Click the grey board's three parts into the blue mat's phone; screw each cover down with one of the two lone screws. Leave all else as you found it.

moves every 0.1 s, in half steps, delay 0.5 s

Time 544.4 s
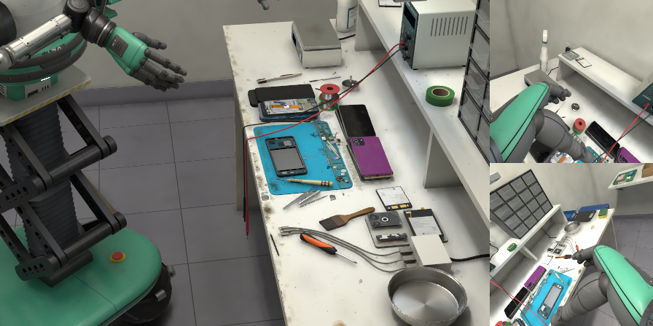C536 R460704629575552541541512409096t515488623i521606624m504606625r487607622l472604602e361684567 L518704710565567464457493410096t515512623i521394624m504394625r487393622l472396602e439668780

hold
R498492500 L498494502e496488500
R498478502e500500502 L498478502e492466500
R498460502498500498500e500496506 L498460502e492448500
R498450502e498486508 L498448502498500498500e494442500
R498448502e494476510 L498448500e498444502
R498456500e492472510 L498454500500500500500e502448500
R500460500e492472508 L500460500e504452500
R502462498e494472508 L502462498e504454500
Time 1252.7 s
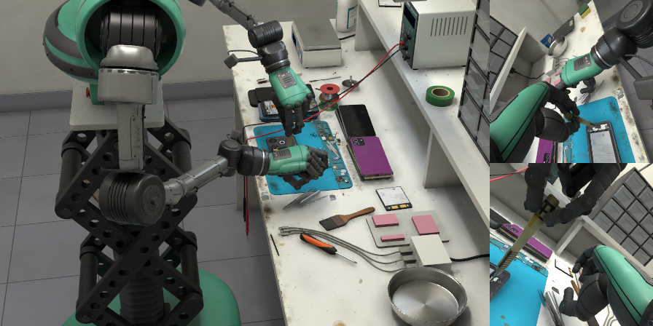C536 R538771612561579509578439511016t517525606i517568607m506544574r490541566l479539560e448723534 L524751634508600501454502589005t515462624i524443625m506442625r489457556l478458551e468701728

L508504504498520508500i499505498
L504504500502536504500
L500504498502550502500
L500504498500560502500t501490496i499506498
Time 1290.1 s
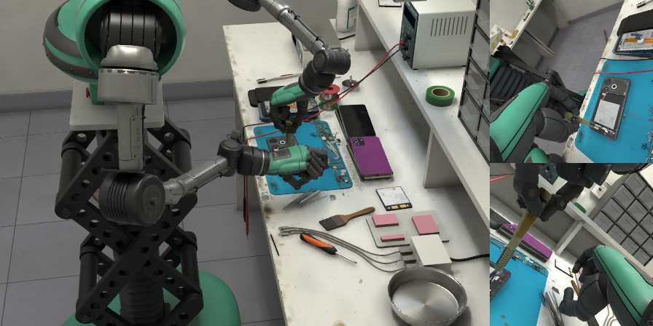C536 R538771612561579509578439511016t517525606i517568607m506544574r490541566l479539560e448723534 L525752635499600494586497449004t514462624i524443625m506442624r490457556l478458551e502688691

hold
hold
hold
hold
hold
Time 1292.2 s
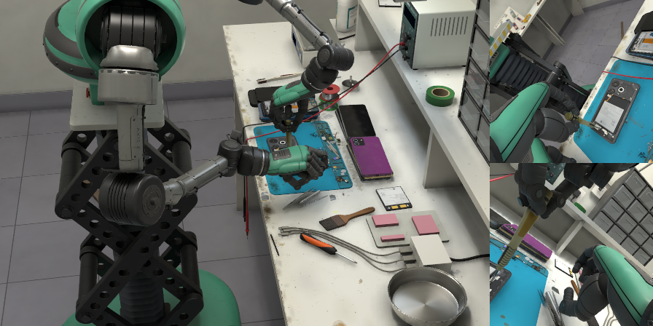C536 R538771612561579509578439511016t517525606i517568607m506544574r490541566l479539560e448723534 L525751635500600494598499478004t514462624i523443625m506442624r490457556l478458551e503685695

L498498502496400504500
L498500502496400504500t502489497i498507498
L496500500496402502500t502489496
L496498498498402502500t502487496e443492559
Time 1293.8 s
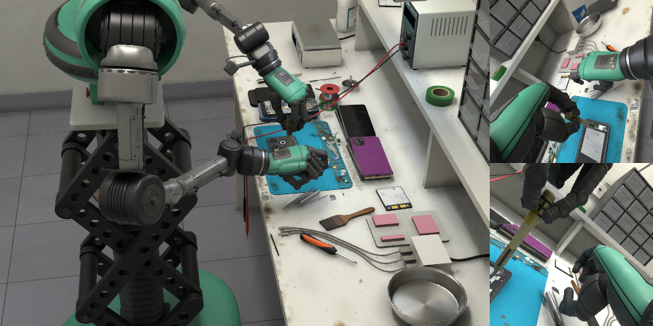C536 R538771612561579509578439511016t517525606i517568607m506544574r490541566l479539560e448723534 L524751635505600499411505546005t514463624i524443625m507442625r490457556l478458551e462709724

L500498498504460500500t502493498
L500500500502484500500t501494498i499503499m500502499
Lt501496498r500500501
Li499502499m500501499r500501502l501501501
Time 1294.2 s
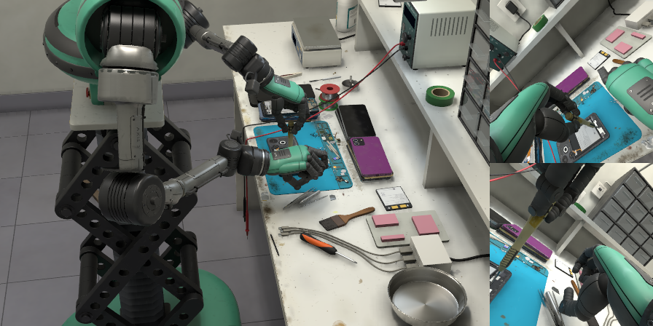C536 R538771612561579509578439511016t517525606i517568607m506544574r490541566l479539560e448723534 L525751634503600503402504479005t514462624i524443625m507442625r490457556l478458551e462722703

Li499503499m499502499l501501502
Lt501492498i499504499m499503499
L498498500t502488496i499507497m500505498l501500500
Lt502486495i498508497m500506497r500499499l500499499
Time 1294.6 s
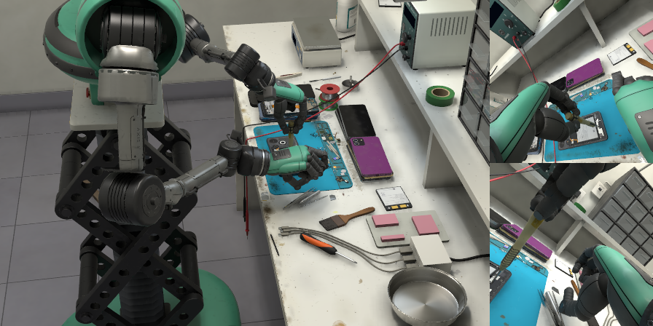C536 R538771612561579509578439511016t517525606i517568607m506544574r490541566l479539560e448723534 L525751634503600504408504462006t515463624i524443625m507442625r490457556l478458551e462724697

L498500502t502487496m500506498r500499498
Lt502488496i498507498l500499499
Ll500500499
Lt502489497i499507498m500505498
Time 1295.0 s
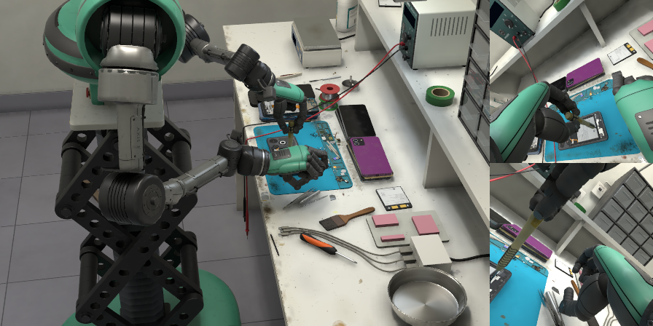C536 R538771612561579509578439511016t517525606i517568607m506544574r490541566l479539560e448723534 L525751634503600504408504462005t515462624i524443625m506442625r490458558l478459553e462724697

L502500498t501490497i499506498m500504498
L506500496t501492497i499505498m500503498e510496498
Lt501493498m500503499
Lt501494498i499504498m500502499
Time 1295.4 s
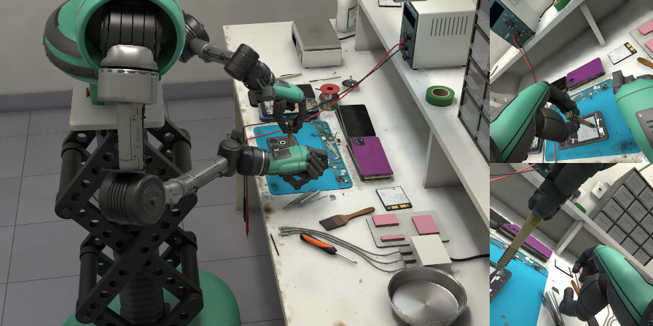C536 R538771612561579509578439511016t517525606i517568607m506544574r490541566l479539560e448723534 L524751634503600504408504462005t515462624i524443625m506442625r490457556l478458551e462724697

Lt501493498m500503499
hold
Lt501491497i498505498m500504498
hold
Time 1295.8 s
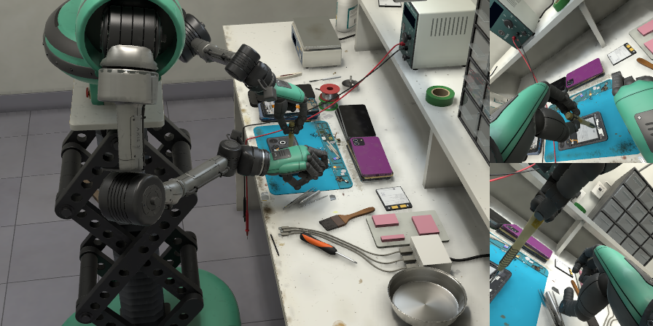C536 R538771612561579509578439511016t517525606i517568607m506544574r490541566l479539560e448723534 L525751634503600504408504462005t515462624i524443625m506442625r490457556l478458551e464724697

L498500502t501490497
L498500504t502489496i499506498m500504498
Li499507498m500505498
L500502500
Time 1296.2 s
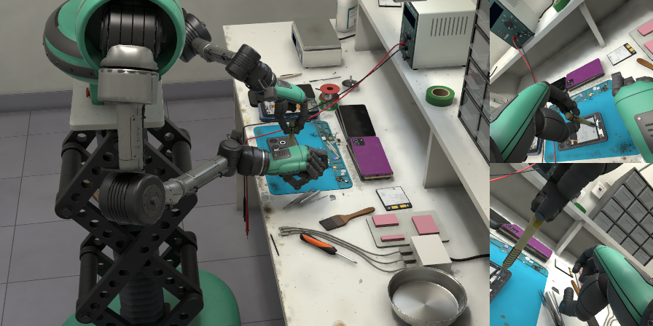C536 R538771612561579509578439511016t517525606i517568607m506544574r490541566l479539560e448723534 L525751634503600504408504462005t515462624i524443625m506442625r490457556l478458551e464724697

hold
hold
hold
L500500500
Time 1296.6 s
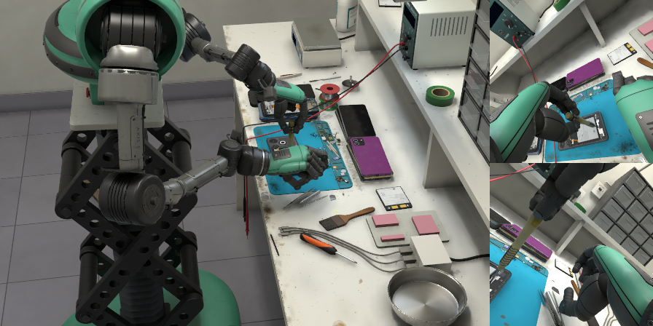C536 R538771612561579509578439511016t517525606i517568607m506544574r490541566l479539560e448723534 L525751634503600504408504462005t515462624i524442625m506442625r490457556l478458551e463724697

hold
hold
L500498500
L500496500
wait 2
L498498500
Lt501490497
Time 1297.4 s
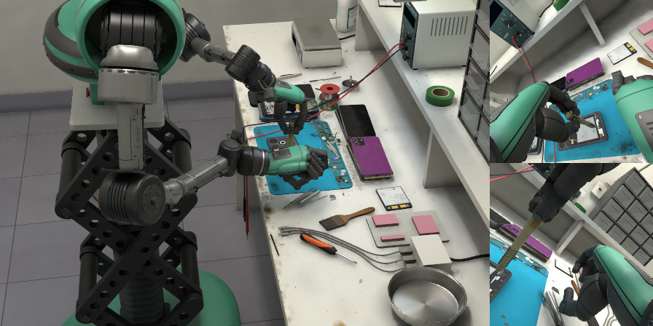C536 R538771612561579509578439511016t517525606i517568607m506544574r490541566l479539560e448723534 L525752634503600504408504462005t515462624i524443625m507442625r490457556l478458551e463724697

hold
hold
L502500498
hold
L502500498
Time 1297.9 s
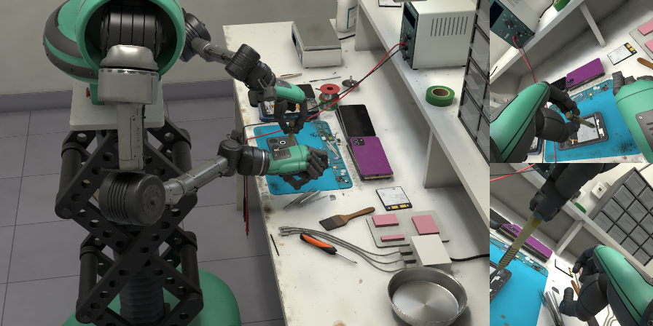C536 R538771612561579509578439511016t517525606i517568607m506544574r490541566l479539560e448723534 L525751634503600504408504462005t515462624i524443625m507442625r490457556l478458551e463724697

Lt501490497i499505498m500504499
L500502500t501491497
L500502500
hold
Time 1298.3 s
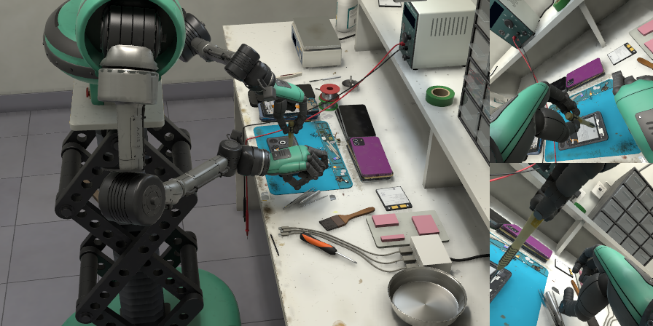C536 R538771612561579509578439511016t517525606i517568607m506544574r490541566l479539560e448723534 L525751634503600504408504462005t515462624i524443625m507442624r490457556l478458551e463724697

Lm499503498
Lt501492497
hold
Lt501491497m500504498
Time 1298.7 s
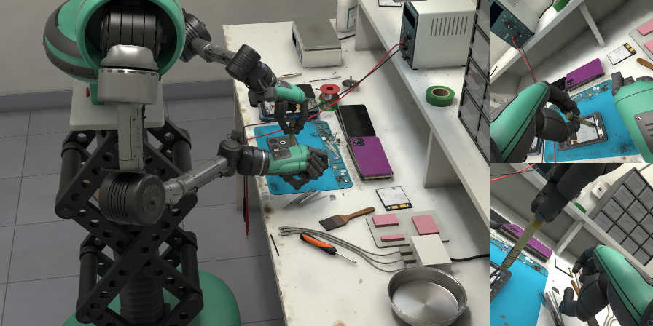C536 R538771612561579509578439511016t517525606i517568607m506544574r490541566l479539560e448723534 L525752633503600504408504462005t515462624i524443625m507442625r490457556l478458551e463724697

L500498500t501488496i498506498m500505498
L500496500t501486496i498507498m500506498
Li498508497
hold
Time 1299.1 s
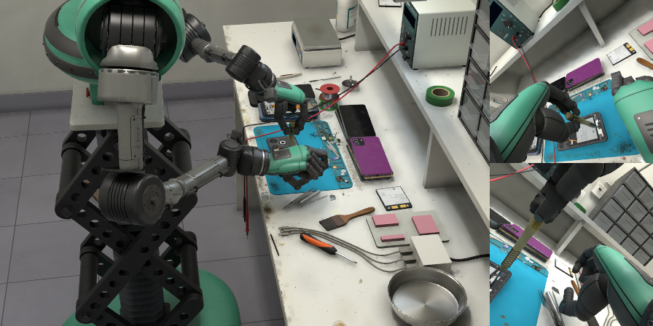C536 R538771612561579509578439511016t517525606i517568607m506544574r490541566l479539560e448723534 L525752633503600504408504462005t515462624i524443625m506442625r490457556l478458551e463724697

Lt502489496i498507497m500505497
Lt502491497i499505498m500504498
Lt501492497
Lt501493498m500503499
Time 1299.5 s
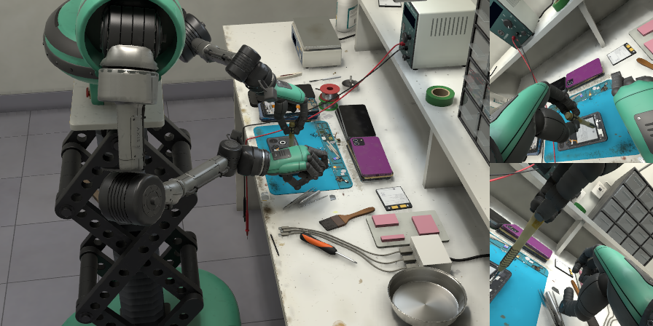C536 R538771612561579509578439511016t517525606i517568607m506544574r490541566l479539560e448723534 L525751633503600504408504462004t515462624i524443625m506442625r490457556l478458551e463724697

hold
L498500498t501491497
L496500498m500504498
hold
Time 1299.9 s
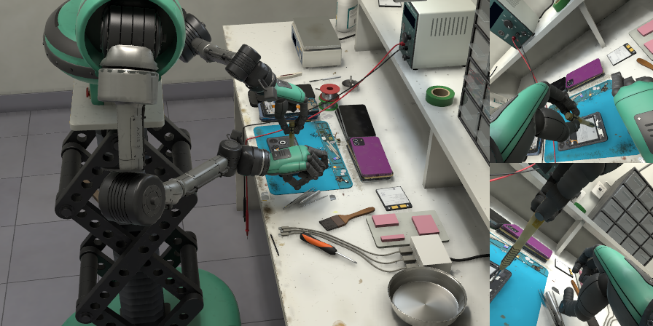C536 R538771612561579509578439511016t517525606i517568607m506544574r490541566l479539560e448723534 L525751633503600504408504462005t515462624i524443625m506442624r490457556l478458551e463724697

L498498500
hold
hold
L500500502t501490497
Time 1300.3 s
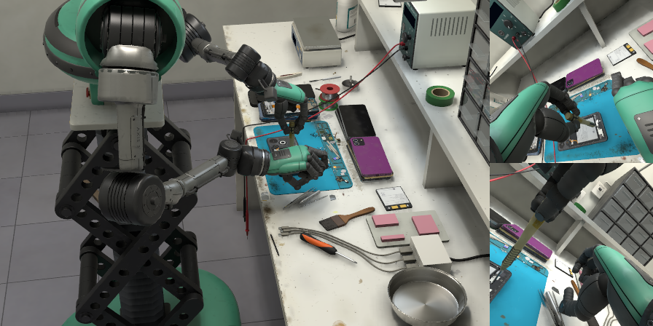C536 R538771612561579509578439511016t517525606i517568607m506544574r490541566l479539560e448723534 L525751633503600504408504462005t515462624i524443625m506442625r490457556l478458551e463724696

hold
hold
L500500500
L500502500
hold
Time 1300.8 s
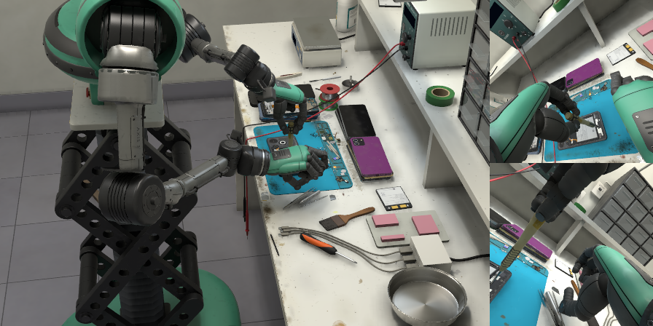C536 R538771612561579509578439511016t517525606i517568607m506544574r490541566l479539560e448723534 L525751633503600504408504462005t515462624i524443625m506442624r490457556l478458551e463724696

hold
hold
hold
hold
hold
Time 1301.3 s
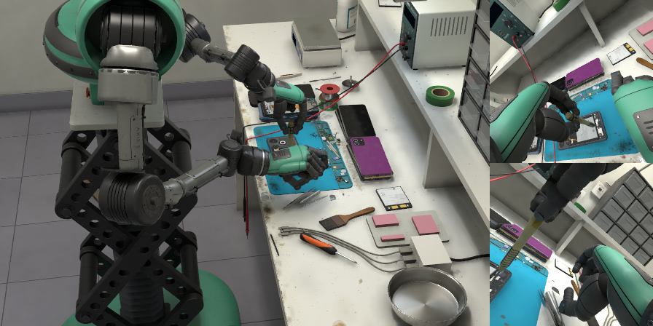C536 R538771612561579509578439511016t517525606i517568607m506544574r490541566l479539560e448723534 L525752633503600504408504462005t515462624i524443625m506442624r490457556l478458551e463724697

hold
hold
hold
hold
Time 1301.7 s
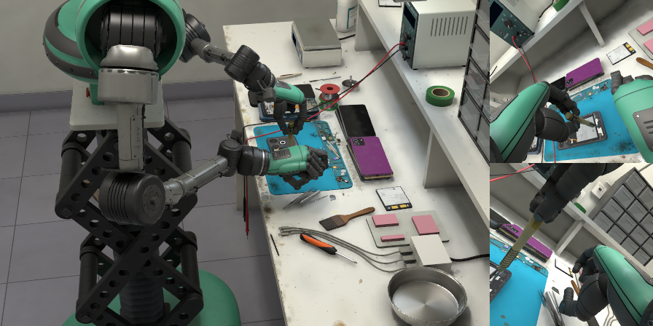C536 R538771612561579509578439511016t517525606i517568607m506544574r490541566l479539560e448723534 L525752633503600504408504462005t515462624i524443625m506442624r490457556l478458551e463724697

hold
hold
L500498500
L500496500
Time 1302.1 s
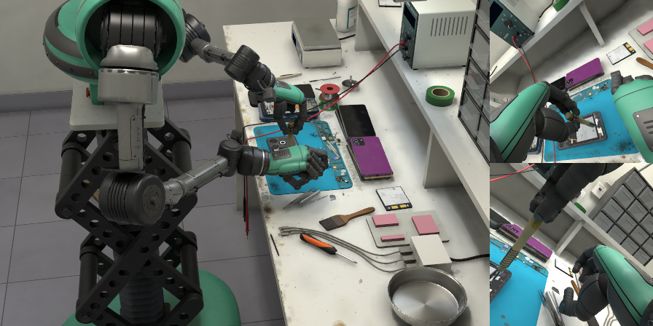C536 R538771612561579509578439511016t517525606i517568607m506544574r490541566l479539560e448723534 L525752633503600504408504462005t515462624i524443625m506442624r490457556l478458551e463724697

hold
hold
hold
hold
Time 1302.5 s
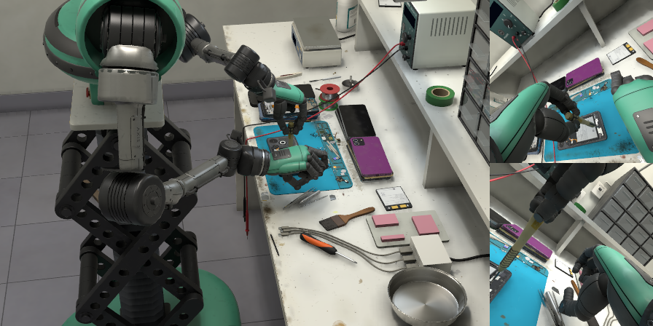C536 R538771612561579509578439511016t517525606i517568607m506544574r490541566l479539560e448723534 L525752633503600504408504462005t515462624i524443625m506442624r490457556l478458551e463724697

L500502500
hold
L498502500
hold
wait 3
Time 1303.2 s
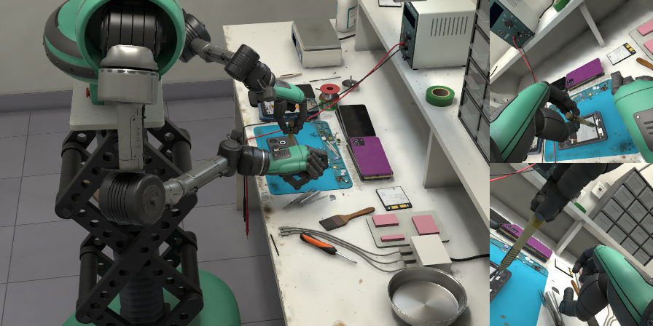C536 R538771612561579509578439511016t517525606i517568607m506544574r490541566l479539560e448723534 L525751633503600504408504462005t515462624i524443625m506442624r490457556l478458551e463724697

hold
hold
hold
hold
hold
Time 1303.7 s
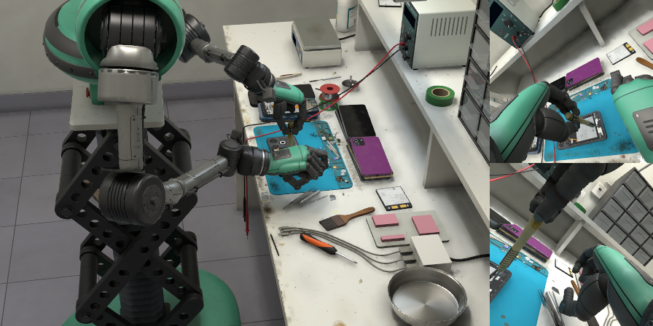C536 R538771612561579509578439511016t517525606i517568607m506544574r490541566l479539560e448723534 L525752633503600504408504462005t515462624i524443625m506442624r490457556l478458551e463724697

hold
hold
L500500500
hold
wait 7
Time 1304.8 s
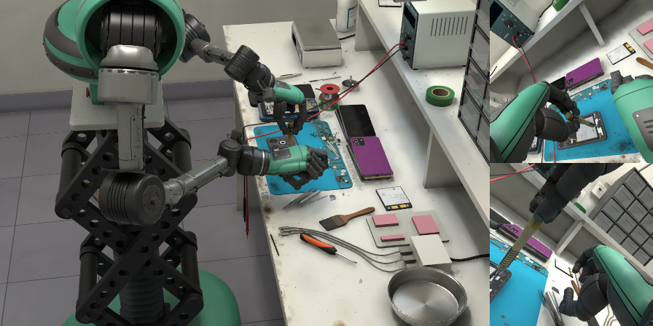C536 R538771612561579509578439511016t517525606i517568607m506544574r490541566l479539560e448723534 L525752633503600504408504462005t515462624i524443625m506442624r490457556l478458551e463724697

hold
hold
hold
hold
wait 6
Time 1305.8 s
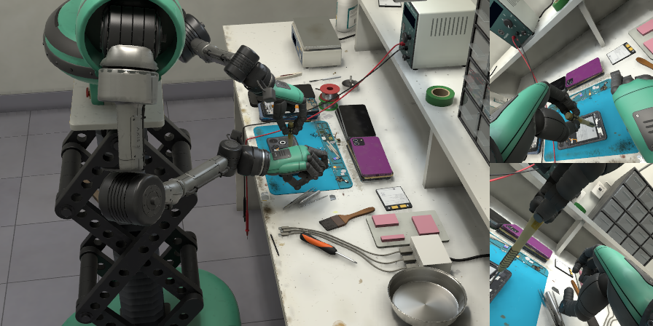C536 R538771612561579509578439511016t517525606i517568607m506544574r490541566l479539560e448723534 L525752633503600504408504462005t515462624i524443625m506442624r490457556l478458551e463724697

hold
hold
hold
hold
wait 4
